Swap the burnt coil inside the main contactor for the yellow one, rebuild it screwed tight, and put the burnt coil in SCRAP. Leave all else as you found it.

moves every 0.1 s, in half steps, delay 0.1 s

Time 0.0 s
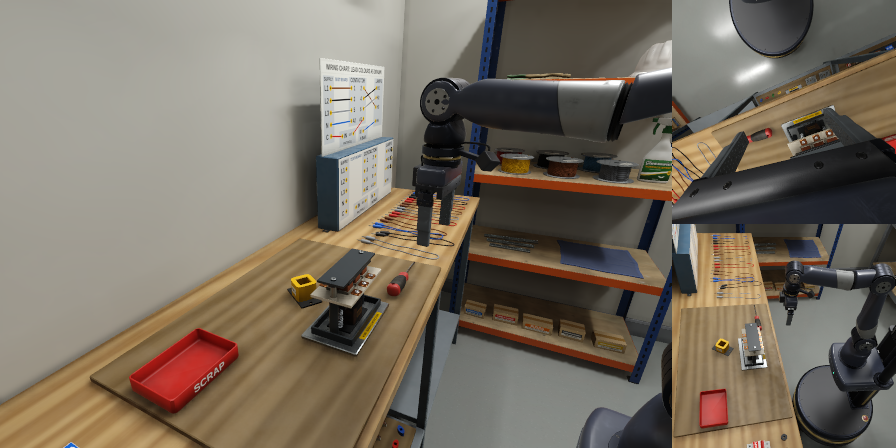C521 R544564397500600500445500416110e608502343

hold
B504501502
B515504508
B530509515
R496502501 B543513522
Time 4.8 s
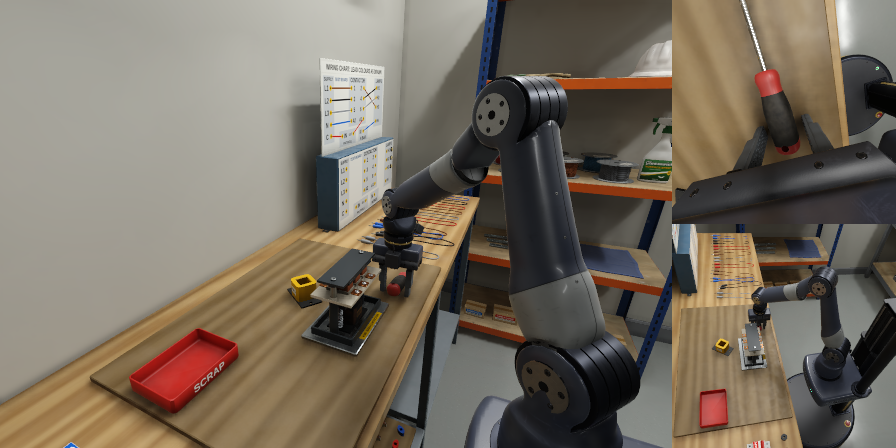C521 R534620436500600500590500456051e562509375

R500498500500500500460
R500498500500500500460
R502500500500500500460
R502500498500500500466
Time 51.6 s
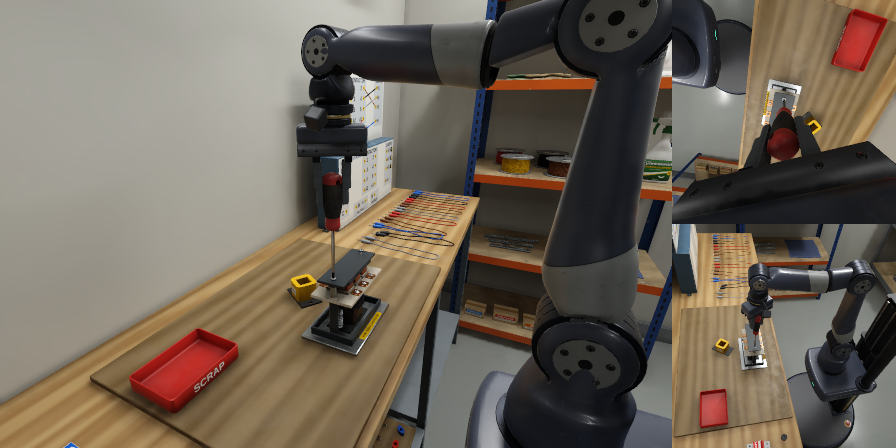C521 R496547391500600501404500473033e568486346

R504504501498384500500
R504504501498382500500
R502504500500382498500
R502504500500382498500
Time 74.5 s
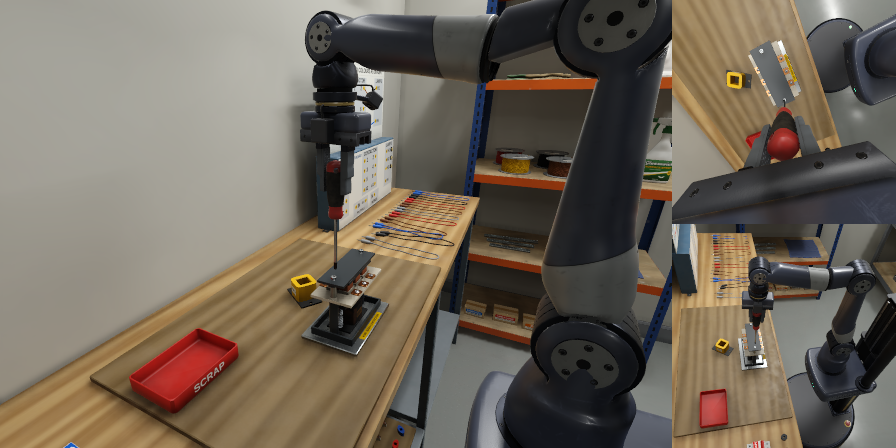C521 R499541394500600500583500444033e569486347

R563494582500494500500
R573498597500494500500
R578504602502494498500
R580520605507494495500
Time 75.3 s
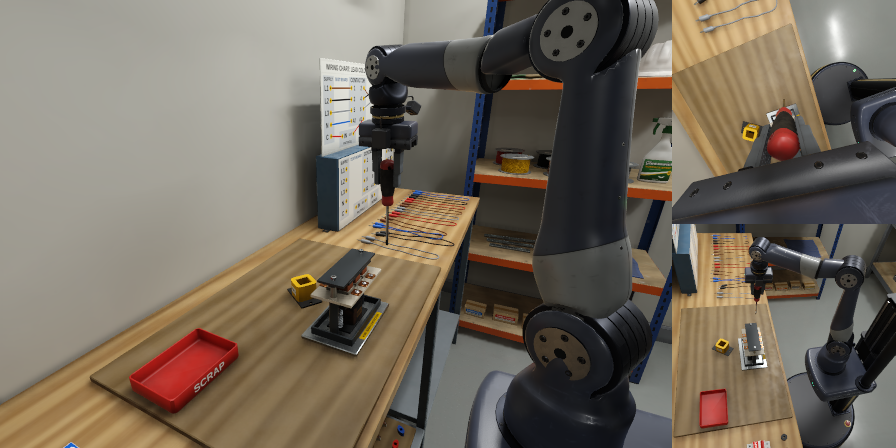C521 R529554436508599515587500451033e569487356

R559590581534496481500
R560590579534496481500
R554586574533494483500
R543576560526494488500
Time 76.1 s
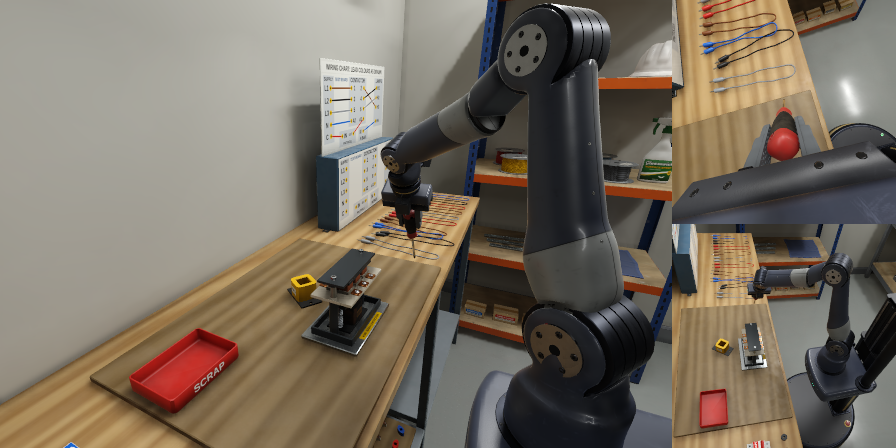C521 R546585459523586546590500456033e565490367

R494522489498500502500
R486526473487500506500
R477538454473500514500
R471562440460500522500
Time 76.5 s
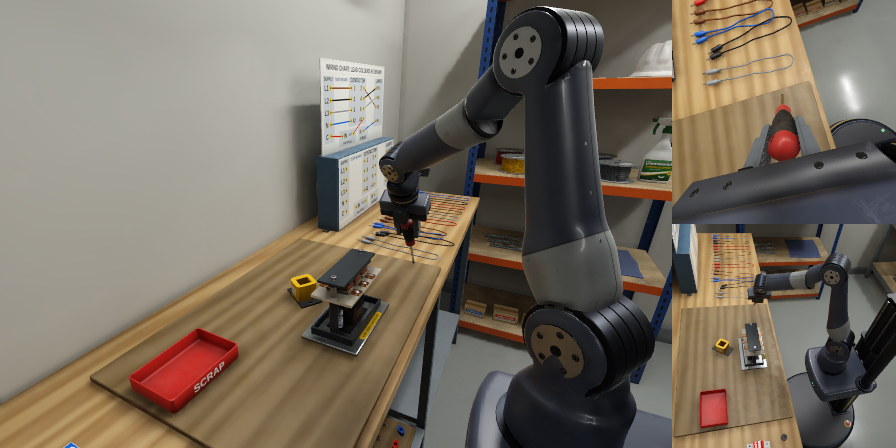C521 R543591453519590538590500455033e564491368

R468582436451500524500
R469592440449500524500
R474590451456500523500
R482576464471500517500
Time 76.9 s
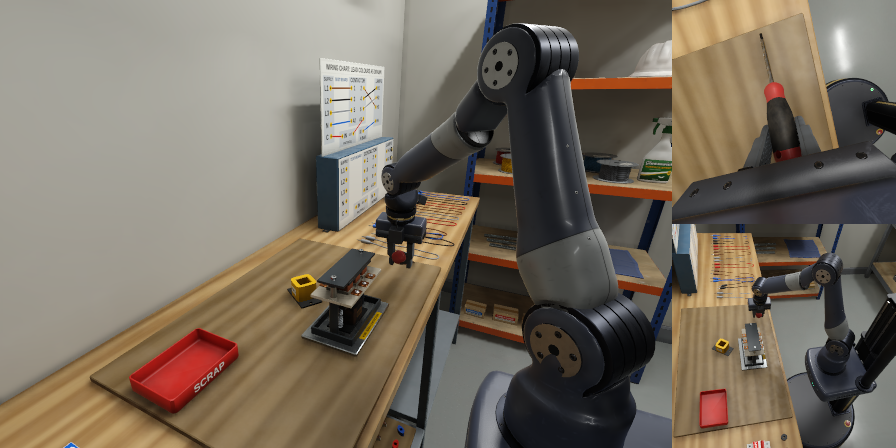C521 R537609441504600507589500455033e562495378

R490564478484500510500
R496542487
R497526493
R499512496
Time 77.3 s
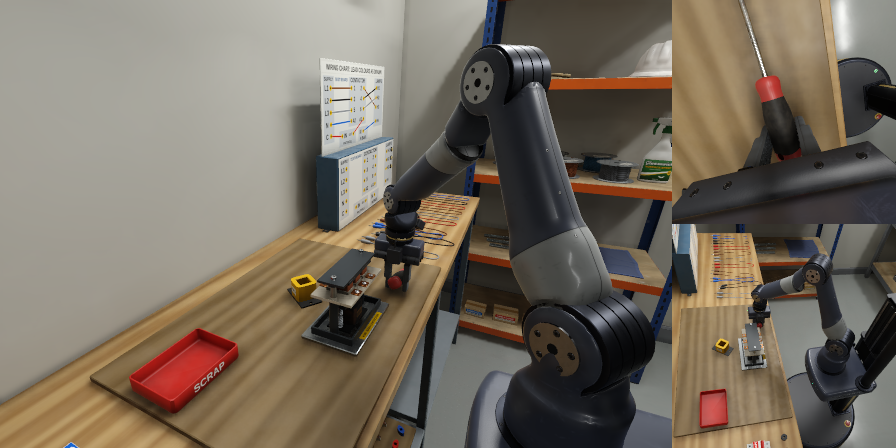C521 R535619438500600501589500455033e559499384

hold
hold
R500500498498500502510
R500500498498500502509
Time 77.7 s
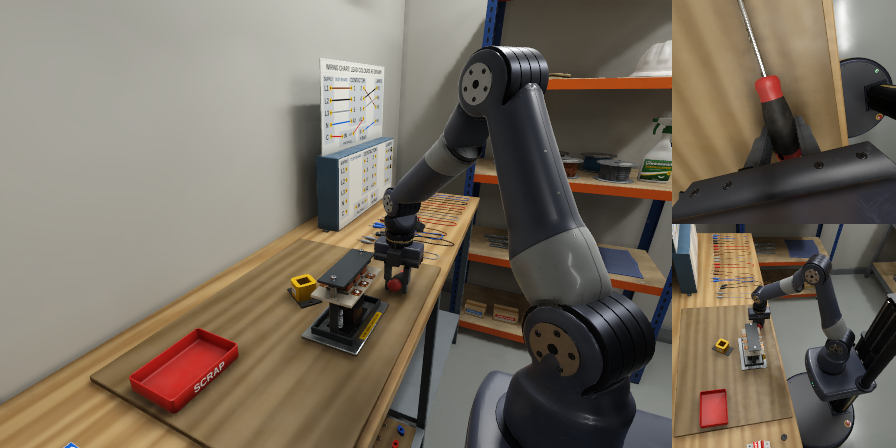C521 R535619438500600501589500455039e559499384

hold
hold
hold
hold
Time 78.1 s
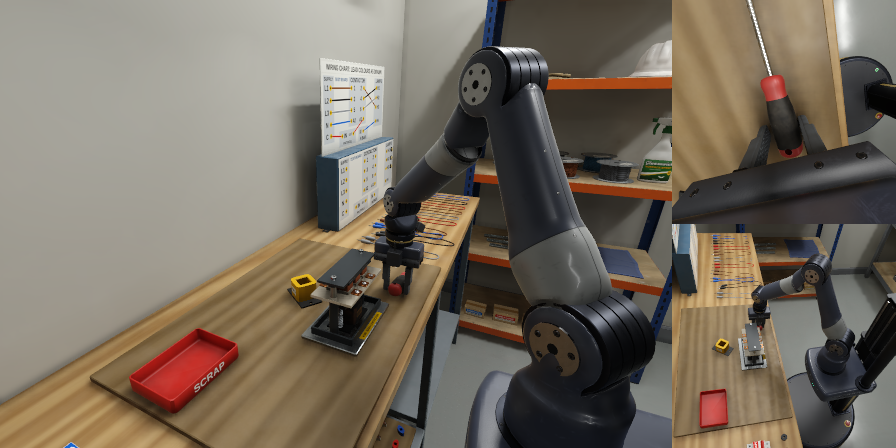C521 R535619438500600500589500455042e559499384

R500474498
R500446498
R500424500
R500416500
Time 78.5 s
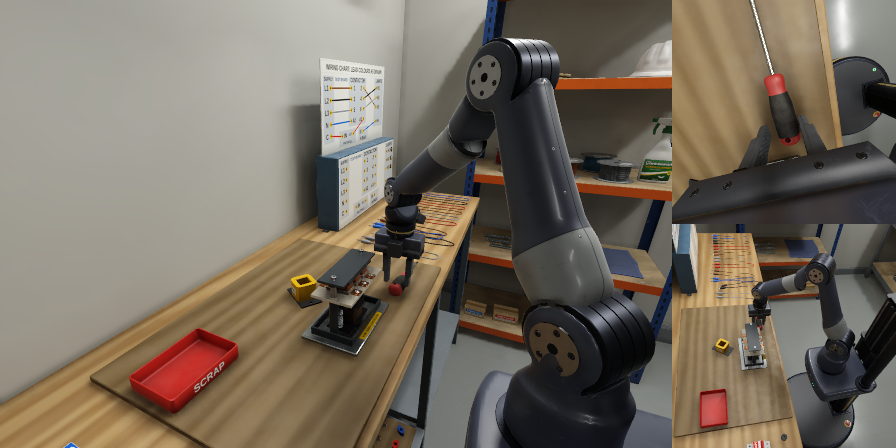C521 R535612437500600500589500455042e561497381

R500408500
R499408496
R490414488
R478424476500500500540
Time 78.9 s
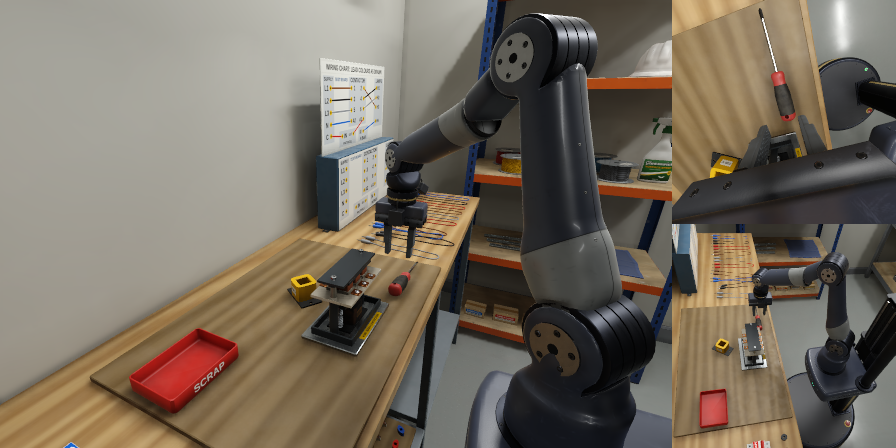C521 R534590436499600500589501455042e566491369

R455442454500500500540
R432464434498500500540
R418482419498500500540
R415490415500500500540
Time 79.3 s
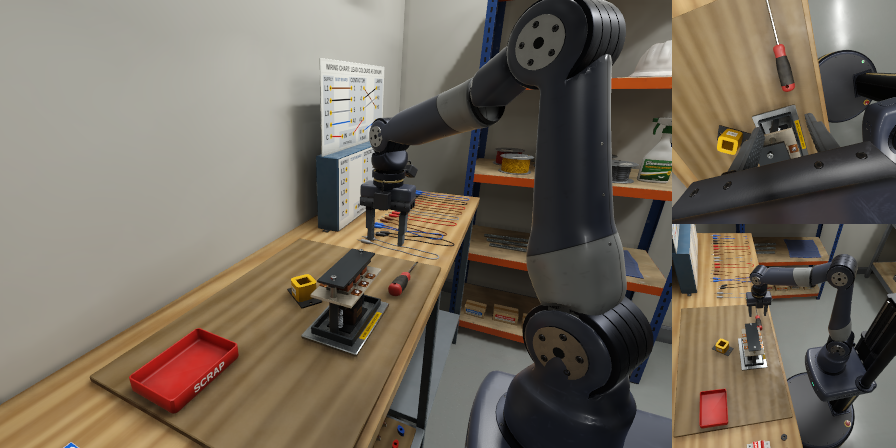C521 R520581423500600500589500455069e565488359

R422494420500500500540
R429494429500502500532
R449496451
R469498468498500502500
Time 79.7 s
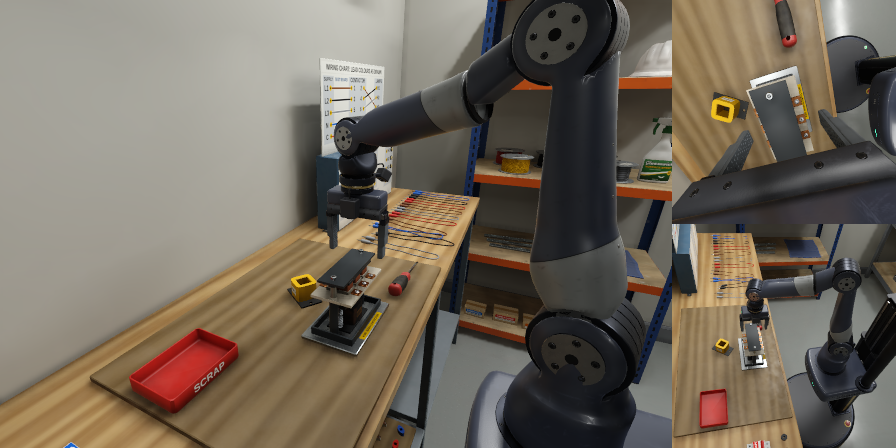C521 R506579408501600501589500455105e563488355

R486500486
hold
hold
hold
hold
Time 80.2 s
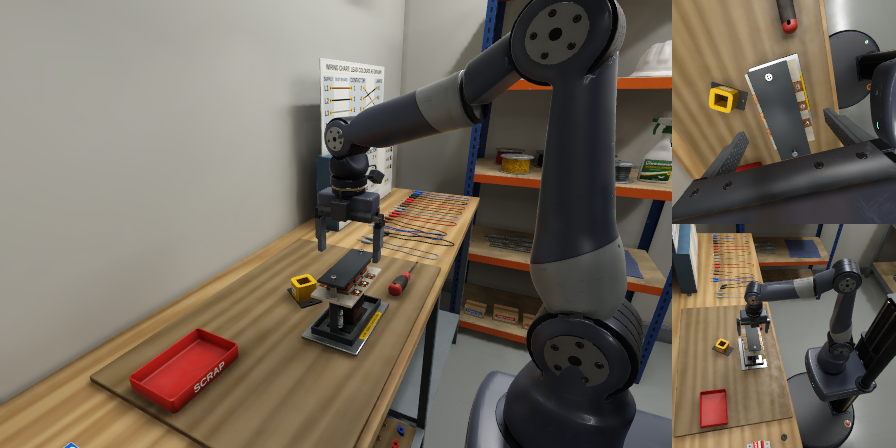C521 R504579406500600500589500455110e562488354

R502520500
R502542500
R500560502
R500566502
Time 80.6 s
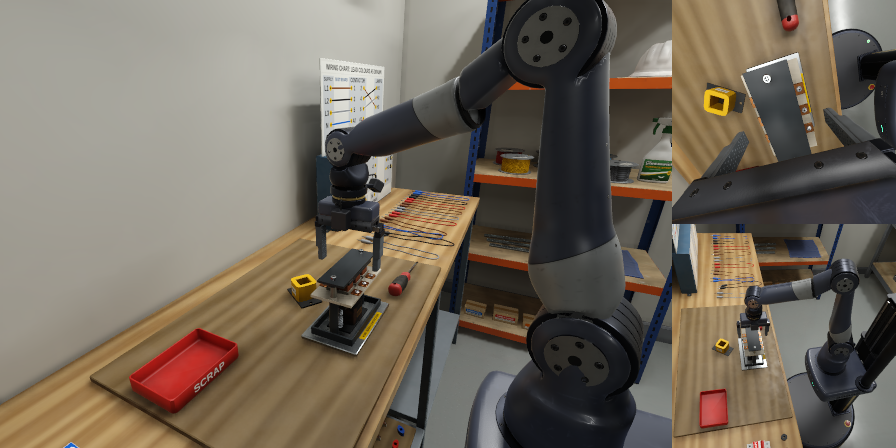C521 R504587406500600500589500455110e560489357

R502554500
R502532500
R502512500
hold
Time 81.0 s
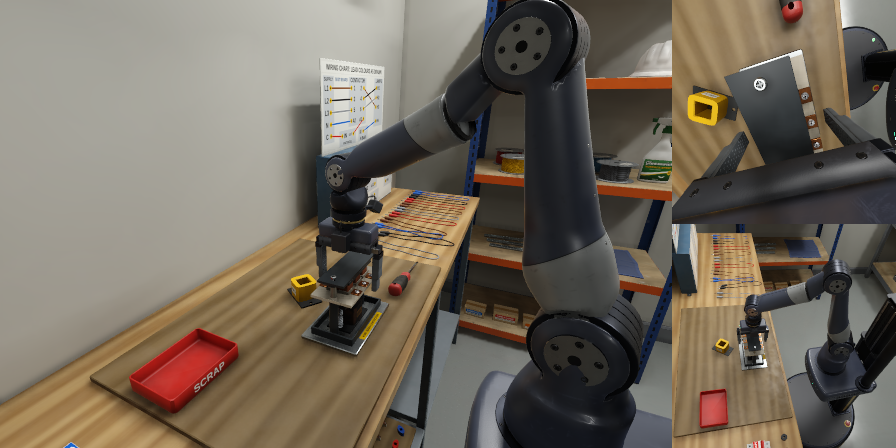C521 R504596406500600500589500455110e557490360

R500500500
R500500500500500500460
R500498500500500500460
R502498500500500500460
R502500500500500500460
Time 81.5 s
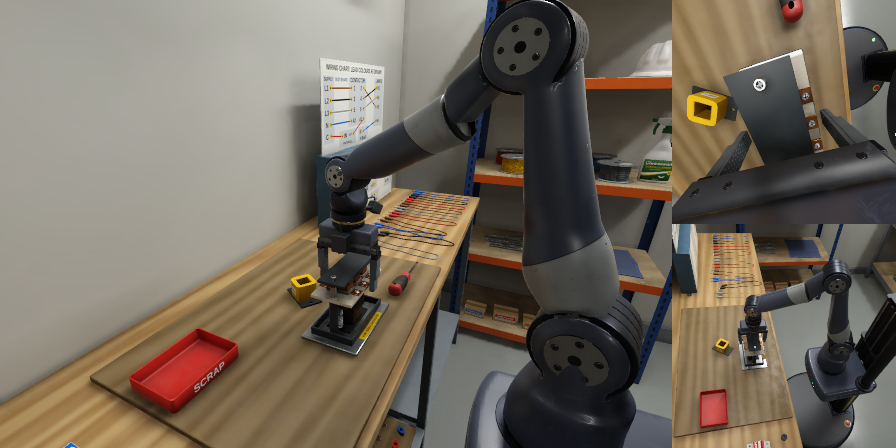C521 R504596406500600500589500455092e557490360

R500500500500500500460
R500500500500500500490
R500500498500500500490
R500500498500500500490
hold
R502500500
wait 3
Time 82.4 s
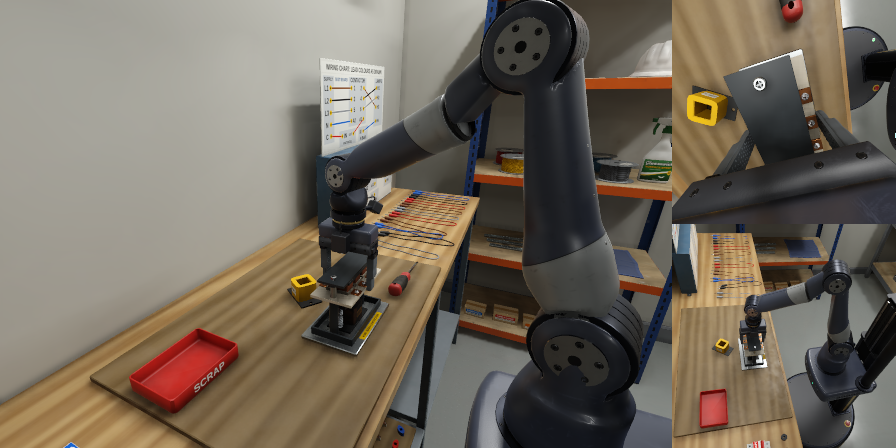C521 R504596406500600500589500455088e557490360

R502490500
R502484500
R500484500
hold
R500492500
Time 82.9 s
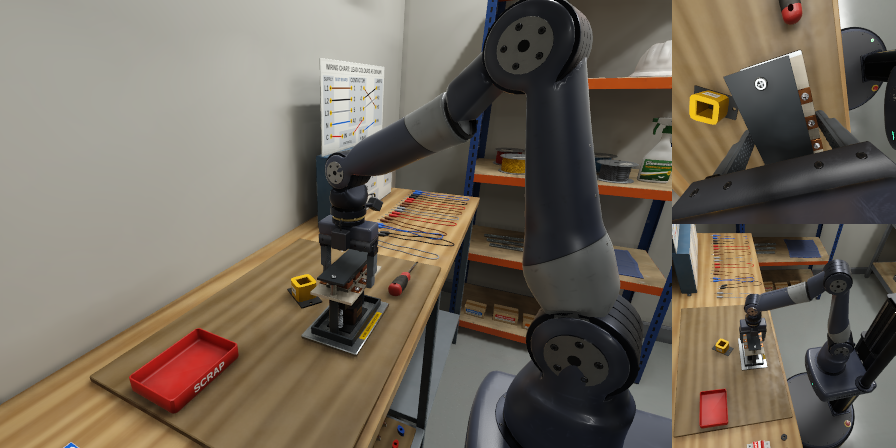C521 R504594406500600500589500455088e557490359

hold
hold
hold
R502474500
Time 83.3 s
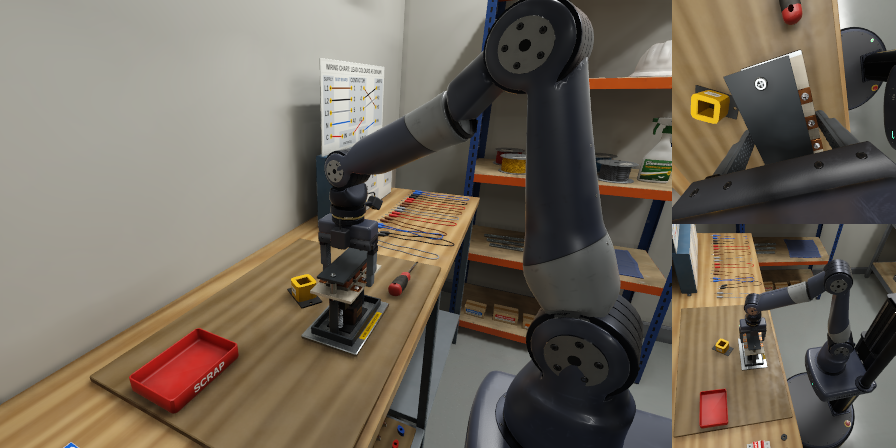C521 R504593406500600500589500455088e557490359

R502450498
R500430498
R499424494
R490440478
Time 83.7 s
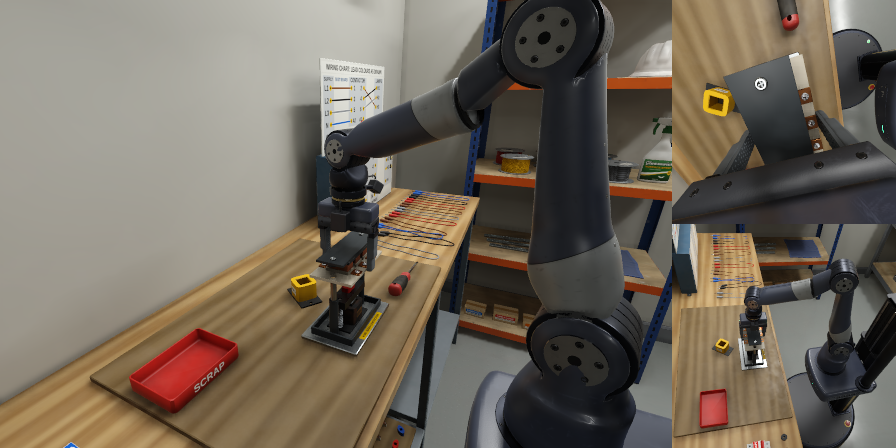C521 R504580406500600500589500455088e562488355

R479466456
R464492427500500500500
R451508405
R445516393
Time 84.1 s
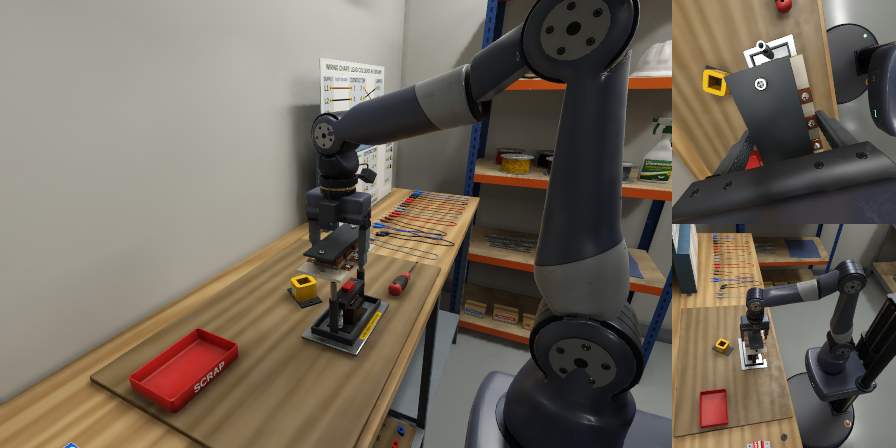C521 R498577394500600500589500455088e563487351

R445518391
R447524394
R448530400
R458548422
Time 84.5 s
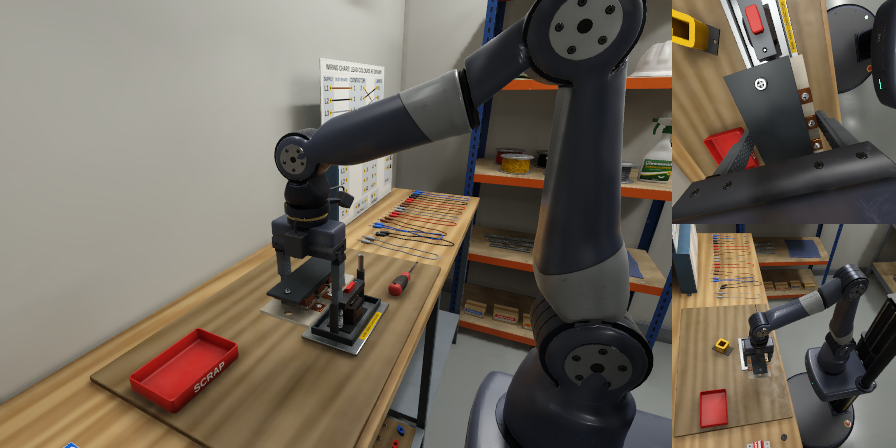C521 R484583368500600500589500455088e557488346

R476566451
R488580476
R497586491
R502588498
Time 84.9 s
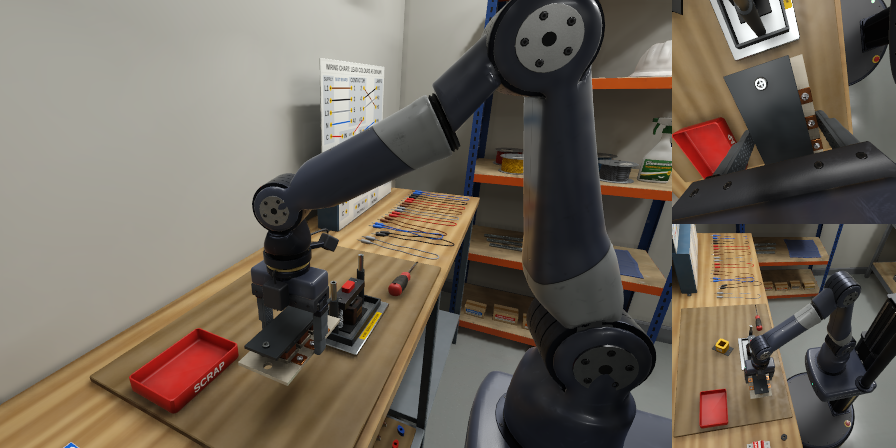C521 R480601361500600500589500455088e547491347

R502582500
R502562502
R502536502
R502514500
